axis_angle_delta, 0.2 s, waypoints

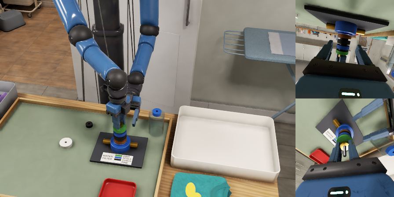R 589 105 160, 0 0 -100, -82 58 0, 25. L 519 122 104, 92 -20 -34, 21 98 0, 72. Base. Camera 1611 207 1134, -77 1 -64, 0 100 1

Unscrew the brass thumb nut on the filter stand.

right position: 0.0 0.1 0.0; rotation: 0.00 0.00 1.00 27.6; gripper: 0.0
left position: 0.0 0.0 0.0
base: 0.0 0.0 0.0
